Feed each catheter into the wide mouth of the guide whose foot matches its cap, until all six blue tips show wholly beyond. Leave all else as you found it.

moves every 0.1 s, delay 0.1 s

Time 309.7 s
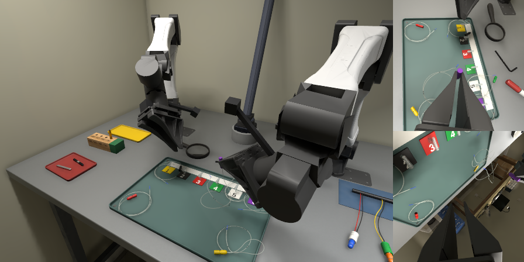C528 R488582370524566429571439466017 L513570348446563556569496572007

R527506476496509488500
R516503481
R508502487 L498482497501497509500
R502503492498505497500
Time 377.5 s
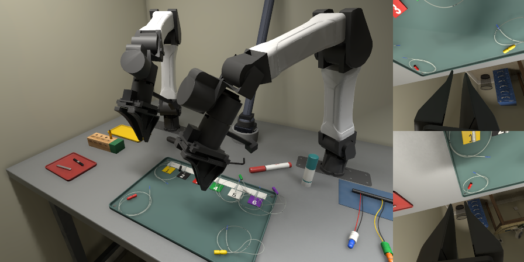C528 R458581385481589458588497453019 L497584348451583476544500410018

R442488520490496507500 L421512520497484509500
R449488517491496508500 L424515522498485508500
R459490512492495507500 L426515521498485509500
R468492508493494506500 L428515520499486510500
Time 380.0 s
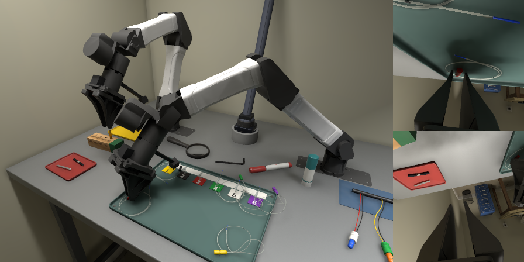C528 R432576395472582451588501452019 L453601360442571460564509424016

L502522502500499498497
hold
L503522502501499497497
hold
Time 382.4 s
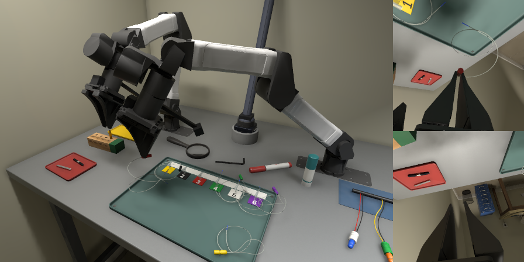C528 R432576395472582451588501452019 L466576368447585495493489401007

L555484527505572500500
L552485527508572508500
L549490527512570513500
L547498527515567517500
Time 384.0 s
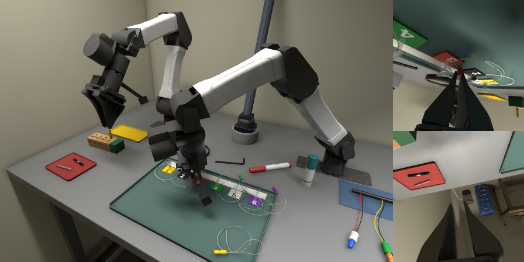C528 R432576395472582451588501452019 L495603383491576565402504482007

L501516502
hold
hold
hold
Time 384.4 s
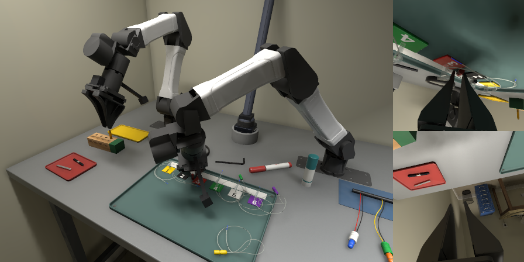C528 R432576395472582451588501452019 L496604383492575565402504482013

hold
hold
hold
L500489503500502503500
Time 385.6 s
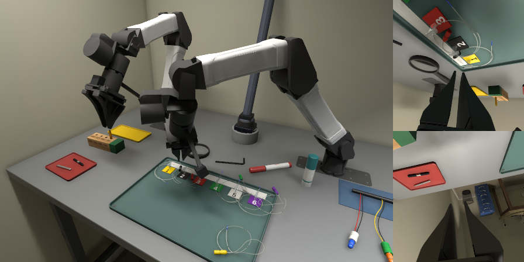C528 R432577395472582451588501452019 L485589383478583551408499461010

L449533485490450494500
L462536486493461496500
L474534489495473497500
L483525493497484498500
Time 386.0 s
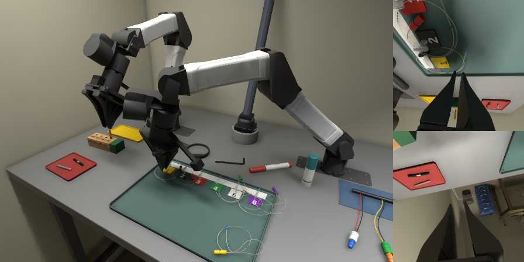C528 R432577395472582451588501452019 L473596380467589531431500428010

hold
hold
hold
hold
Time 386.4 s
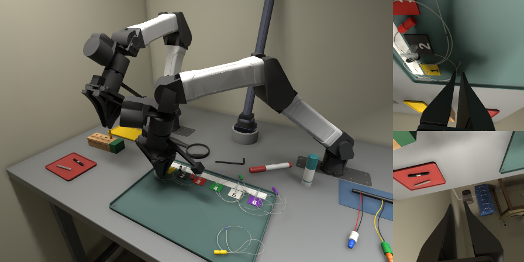C528 R432577395472582451588501452019 L472600379467590527438501422010

hold
L495499496499503505503
L499496493500507507500
L503512492501508505500
L507525495502507501500
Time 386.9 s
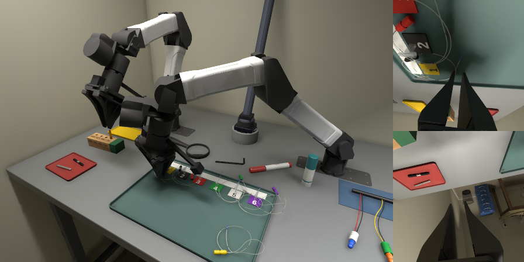C528 R432577395472582451588501452019 L472601378466590527438500422013

R500500500500500500500 L500500500500500500500
hold
hold
hold
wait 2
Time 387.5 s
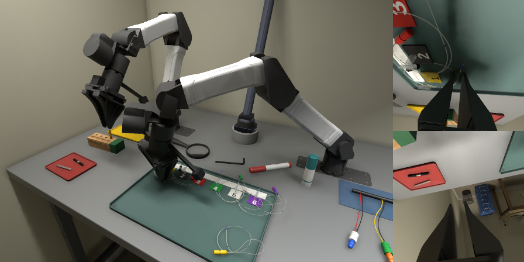C528 R432577395472582451588501452019 L474603379468590529435501424013

L499498499
L499497499500499500500
L499496500500500501500
hold
hold
L501506500500500499500
L502515500500500497500
L503517500501500496500
L503518500
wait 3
L503517500500500496497
hold
L503517500501500496497
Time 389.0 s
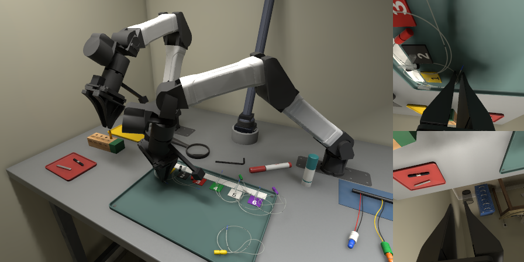C528 R432577395472582451588501452019 L474603379468590529435501424009

L503517500
L503517500501500496497
hold
hold
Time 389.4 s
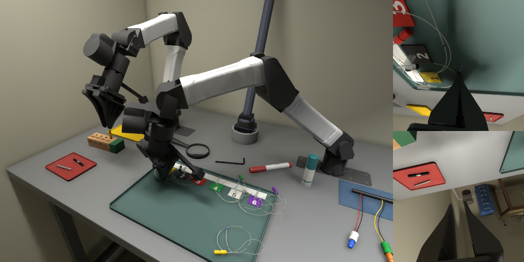C528 R432577395472582451588501452019 L473603378468590529435501424000

hold
L503507500500498495500
L503494499500495495500
L501475500499489498500
L500459502499481500500
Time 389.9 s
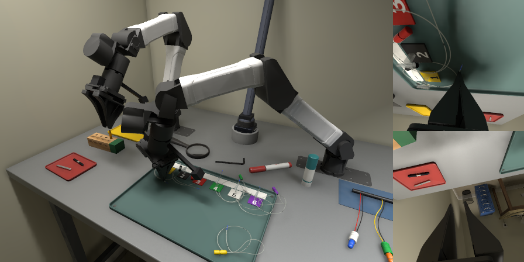C528 R432577395472582451588501452019 L473603378468590529435502424000

L501465502499475500500
L502472502499470499500
L501475502499467500500
L501478501500464500500
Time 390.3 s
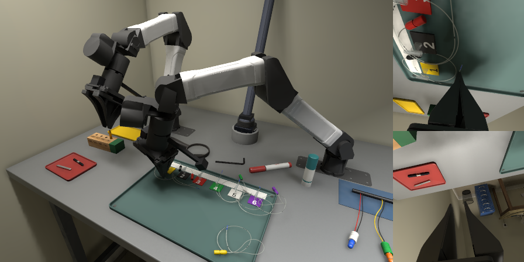C528 R432577395472582451588501452019 L473599378466591523451503413000

L502483499501458500500
L502487497501452501500
L501487495502446503500
L501486495502441506500
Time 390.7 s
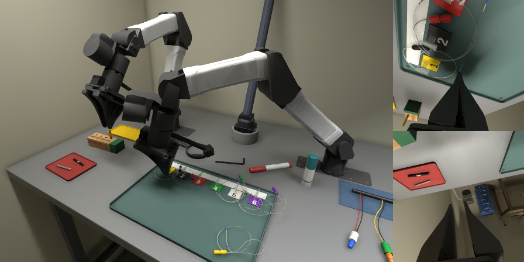C528 R432577395472582451588501452019 L476598378465593511484506402000

L498483495502439510500
L497481494502437513500
L495480494503437516500
L494481494503438519500
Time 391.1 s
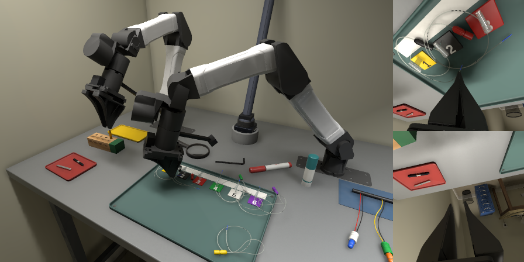C528 R432577395472582451588501452019 L480599377464593494535507406000

L494482494503442520500
L493483495502448520500
L492483496502456520500
L491483497501464519500
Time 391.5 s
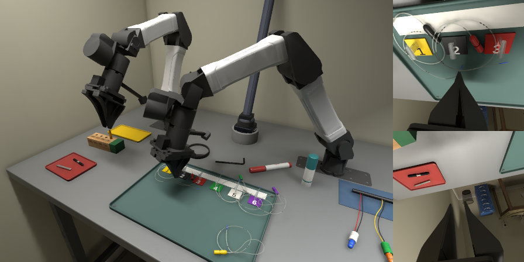C528 R432577395472582451588501452019 L482598375463590478574514434000

L493484499501473516500
L493485500500480514500
L493485501
hold
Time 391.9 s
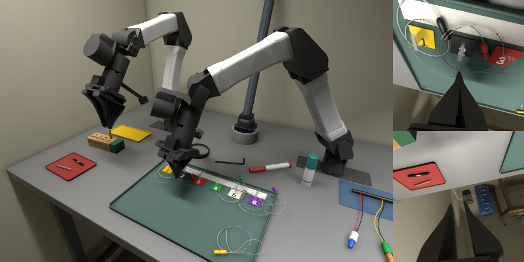C528 R432577395472582451588501452019 L482598375462587469586522454000

hold
hold
hold
L496485501499498506500
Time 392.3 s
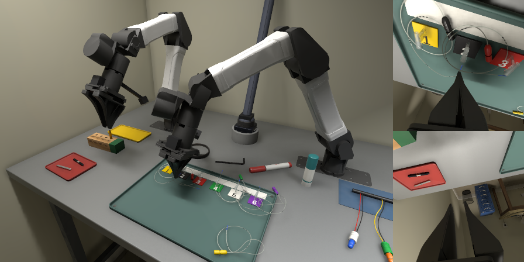C528 R432577395472582451588501452019 L482598375461586468588524458000

hold
hold
hold
L500487505499500504500
L503488507500502503500
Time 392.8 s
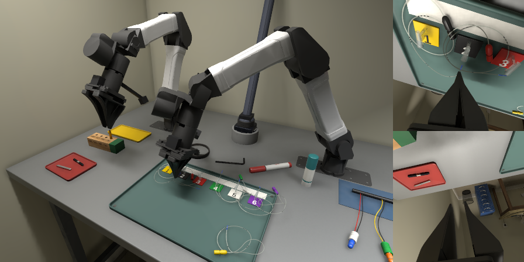C528 R432577395472582451588501452019 L482598375461586468588524458000

L505488509500502502500
L505488510500503502500
L503488509
hold
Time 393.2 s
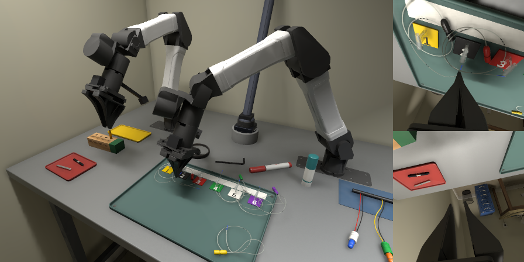C528 R432577395472582451588501452019 L482598376461586468587524458000

hold
hold
L503490507
L504491509500502502500
L504491510
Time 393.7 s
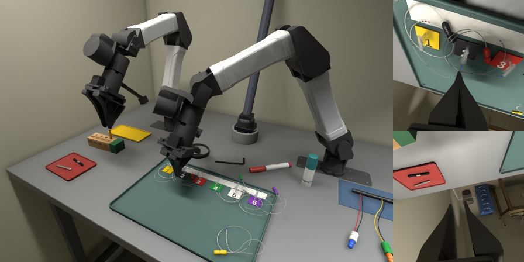C528 R432577395472582451588501452019 L482598377461586468587524457000

L504490511500503502500
L504489512500503502500
L505489513500503502500
L506489514500504502500
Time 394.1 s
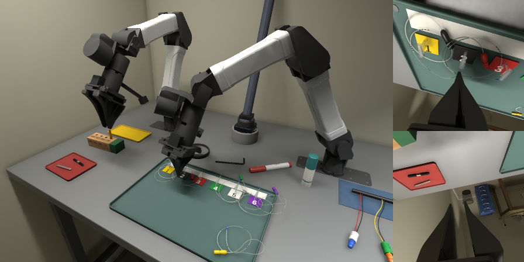C528 R432577395472582451588501452019 L483598379461587469587523456000

L507489514
L506490512500503502500
L504489509500502502522
hold
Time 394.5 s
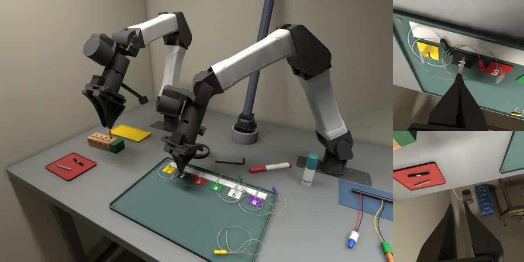C528 R432577395472582451588501452019 L485598382461587470586523454000

hold
hold
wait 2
L500498501497506498500
L497504499494511493497
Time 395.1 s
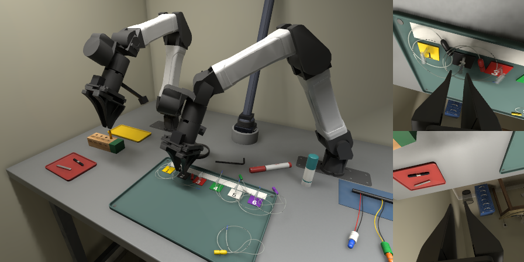C528 R432577395472582451588501452019 L485598382461587470586523454022

L495505497491515491500
L492505496490518490500
L494507495491520489500
L498509493493521488500
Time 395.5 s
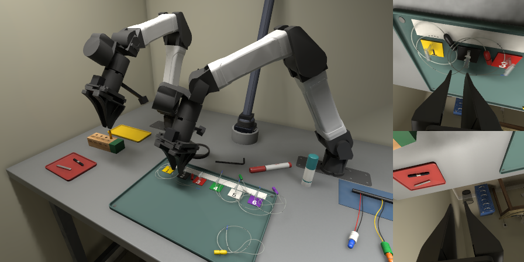C528 R432577395472582451588501452019 L482597381460586469581518444022

L493507493495523491500
L487505493497525495497
L486504495498527497500
L486505493499528498500
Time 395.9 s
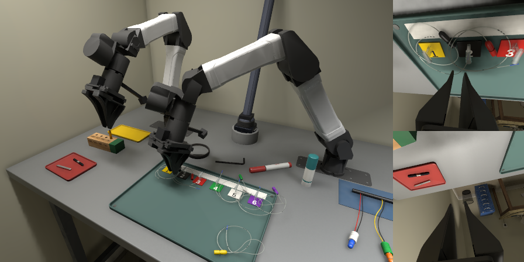C528 R432577395472582451588501452019 L479597379459587472570510429016

L485505492498529499500
L483505492498529500500
L481505494498528502500
L482507496499526502500
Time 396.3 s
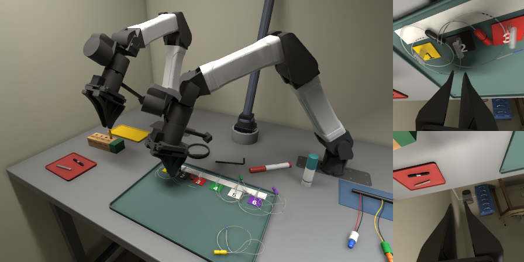C528 R432577395472582451588501452019 L478598377456588480552507415016

L488515498499520501500
L495522499500514499500
L498522500
L500521499501505498500
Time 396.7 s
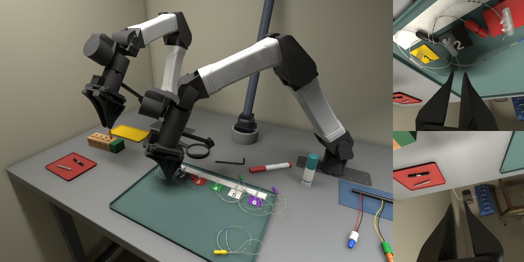C528 R432577395472582451588501452019 L476599377453588487537506407016

hold
hold
L504519497501500496500
L506520496500499495500
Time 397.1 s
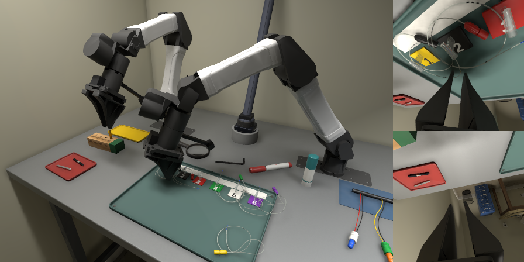C528 R432577395472582451588501452019 L476600377453588488535506406016

L502516496500499496500
L497511495500499498500
L496508495500499499500
hold
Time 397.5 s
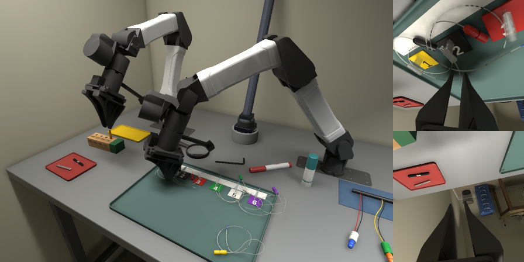C528 R432577395472582451588501452019 L477602377454588488535505407016

hold
hold
L493488495500499504500
L491474495499499507500
L491470496499499508500
L491469496
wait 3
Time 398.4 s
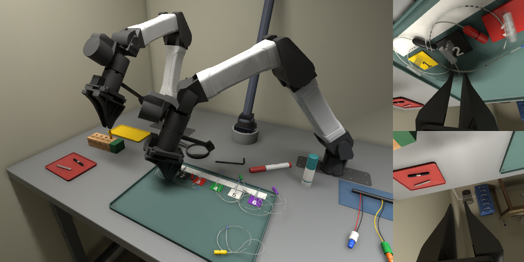C528 R432577395472582451588501452019 L476601377454588488535505407016

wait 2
L491472496
L491471496
L491470496499499508500
L492471496
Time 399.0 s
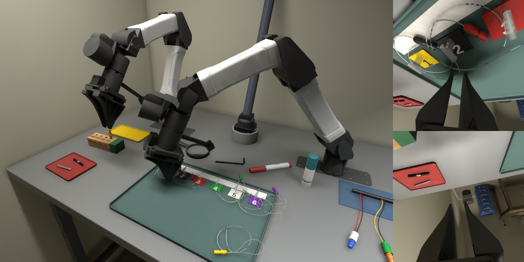C528 R432577395472582451588501452019 L476600377453588488535506407016

hold
hold
hold
hold
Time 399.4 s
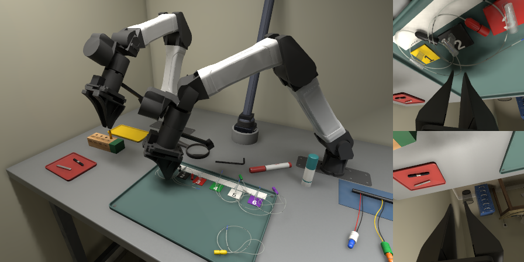C528 R432577395472582451588501452019 L476599377452587487535506407016

L501491497500499502500
L506502497500499499500
L508505497500499498500
hold
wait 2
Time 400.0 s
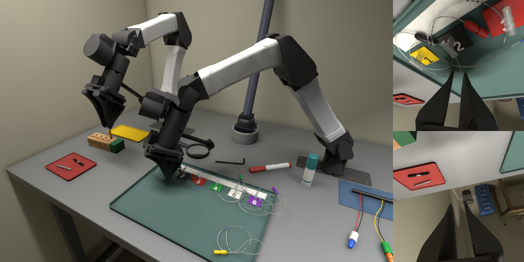C528 R432577395472582451588501452019 L476600377453588488535506407016

hold
L504499496500499500497
L504499496500499500496
hold
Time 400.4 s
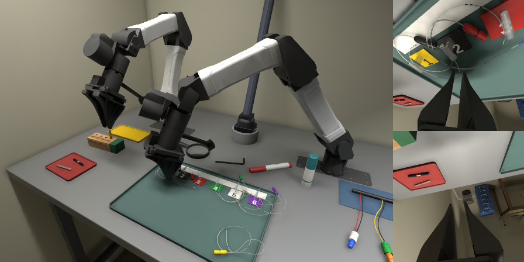C528 R432577395472582451588501452019 L477600377454588488535506407012

L504499496500499500497
L503499496
L503499496500499500497
hold
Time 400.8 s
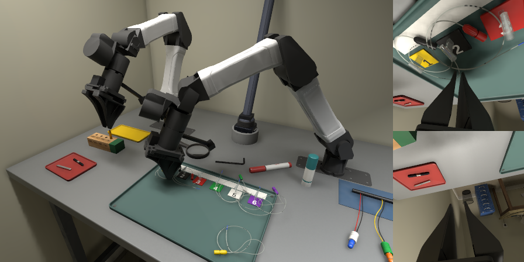C528 R432577395472582451588501452019 L477600377454588488535506407001

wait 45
L503502495500495498500
L503502495501490496500
L502488500502487498500
L502474505502484501500
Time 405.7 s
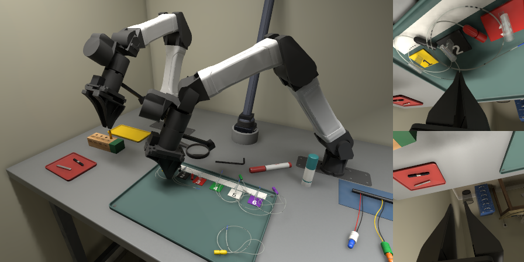C528 R432577395472582451588501452019 L477600377455588487537506407001

L507478508502483500500
L516488508502481498500
L520492509502480497500
L520492509501480498500
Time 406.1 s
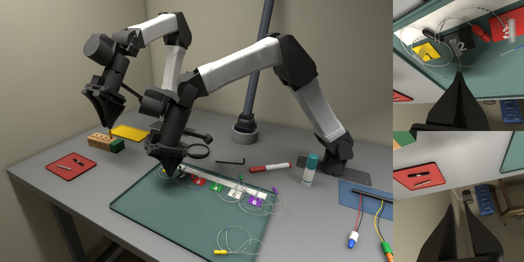C528 R432577395472582451588501452019 L478598378457589483550508414001

L520492508501479498500
L519491506501479498500
L517490505501479499500
L516490504501480499500
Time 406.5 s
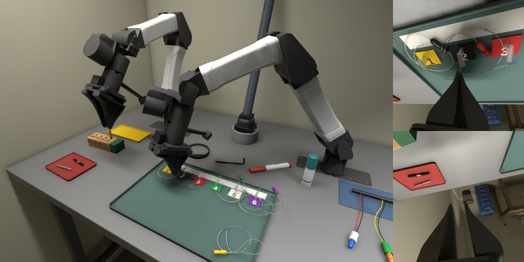C528 R432577395472582451588501452019 L481599380462590478564508423001

L516490505501480499500
L515491505501481499500
L514491506501483500500
L513491505500485500500
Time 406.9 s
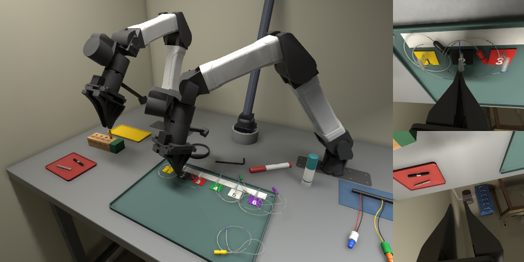C528 R432577395472582451588501452019 L483599381467591474575509435001

L512491503500488500500
L510490502499492500518
hold
hold
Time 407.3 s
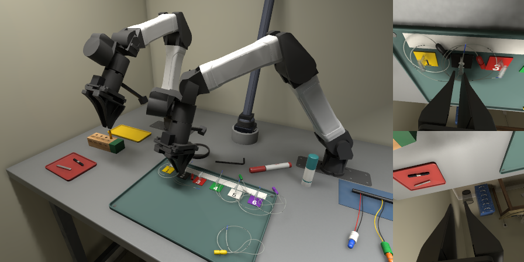C528 R432577395472582451588501452019 L484599382470591472581509443019

L508489502499498500500
hold
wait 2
L504475504500502502500
L501462505501506503500
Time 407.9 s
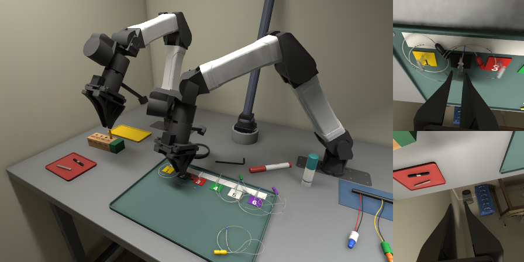C528 R432577395472582451588501452019 L484599382471591472582509444019

L503453497501515502500
L504449489502526501500
L505456483501536501500
L510470481500544501497
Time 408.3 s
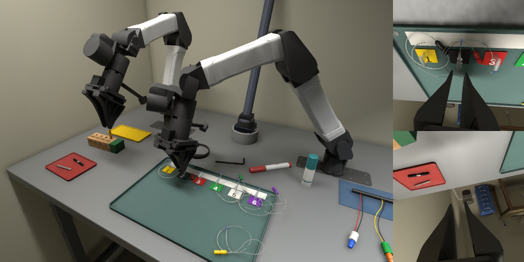C528 R432577395472582451588501452019 L485595381470592474578508438019

L514482479498552501500
L515489483497558503497
L514493486496561505500
L510493487495560509497
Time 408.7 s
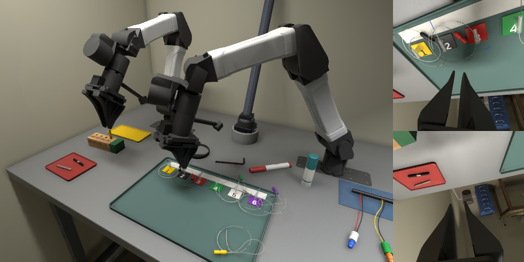C528 R432577395472582451588501452019 L488590375464592487550507414013

L506496487494558513500
L503502488494553515500
L500518492496542512500
L497533496498529507500
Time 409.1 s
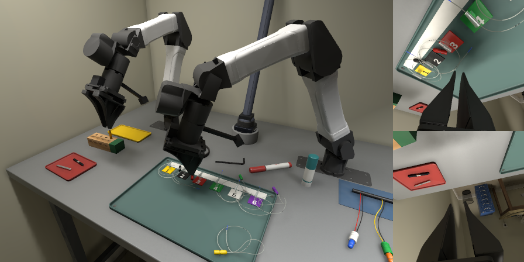C528 R432577395472582451588501452019 L494593371460592504503505400010

L494530499
L492521500
hold
hold
